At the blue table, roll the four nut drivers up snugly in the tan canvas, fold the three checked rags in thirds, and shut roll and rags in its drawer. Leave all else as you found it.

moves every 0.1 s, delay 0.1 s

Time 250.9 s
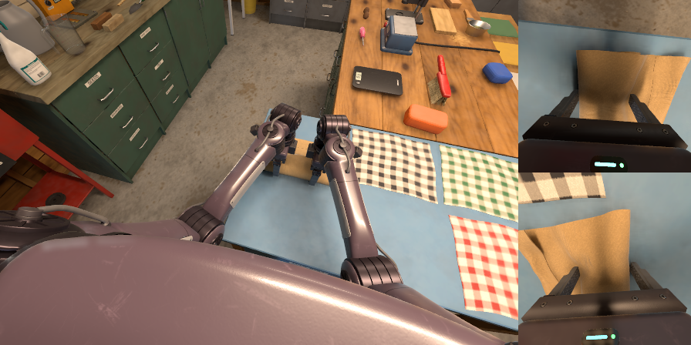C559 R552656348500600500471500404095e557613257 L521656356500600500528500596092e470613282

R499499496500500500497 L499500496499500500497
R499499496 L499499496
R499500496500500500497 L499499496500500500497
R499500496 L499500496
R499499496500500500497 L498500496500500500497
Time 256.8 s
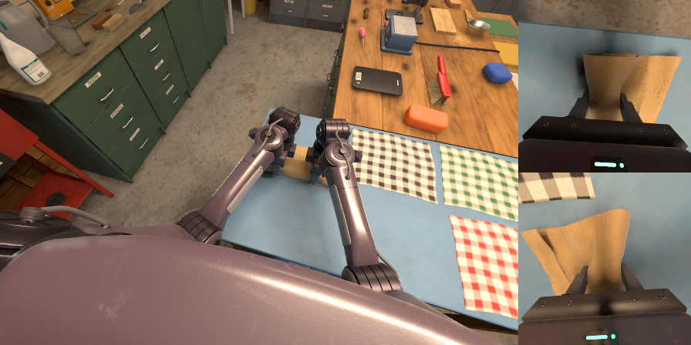C559 R551656344500600500472500404057e557615254 L521656353500600500529500596052e468614280

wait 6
R500498499 L500498499
R500496498 L500495499
R500494499 L500494499
R499494499 L499494499
R499494499500500500500 L499493499
R499494499 L500493499
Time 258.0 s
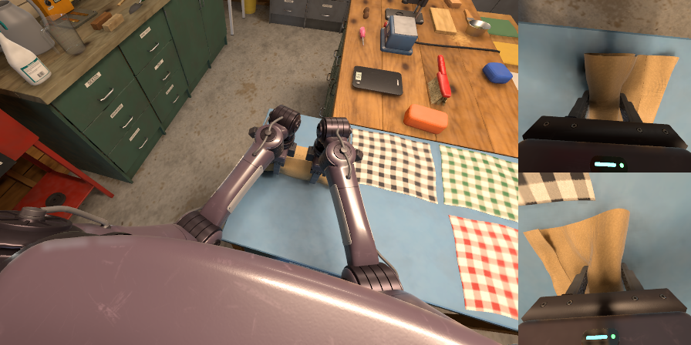C559 R551654344500600500471500404057e557614254 L520654353500600500529500596052e468614280

R500493499 L500494499
R500493499 L500494499
R500494499 L500494499
R499494499 L500494499
R499494498 L500494499
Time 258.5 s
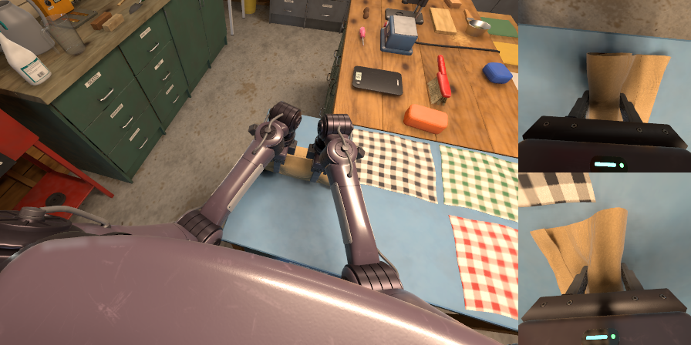C559 R551651344500600500471500404057e557614255 L520651353500600500529500596052e469614280

R499494498 L500494499
R500494499 L500494499
R500494499e504497506 L500494499
R500496499500500500500e504497505
R500498499e500498503 L499497499
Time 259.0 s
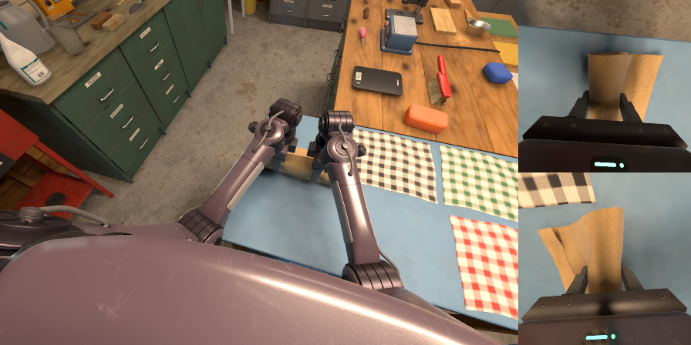C559 R551649344500600500471500404056e558614255 L521649353500600500529500596052e469614281

L499498498
hold
hold
hold
hold
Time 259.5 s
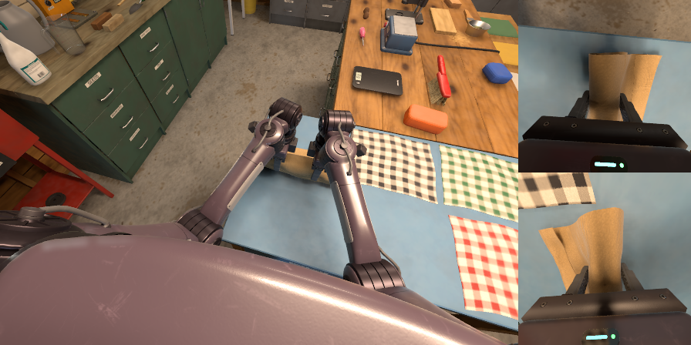C559 R551649344500600500471500404056e558614256 L520648353500600500529500596052e469614281

hold
hold
R499492497502500499500 L499492498502500499500
R499486496503500499500 L499486497503500499500
R499483496503500499500 L499483495504500499500
R499484496504500499500 L499483495504500499500
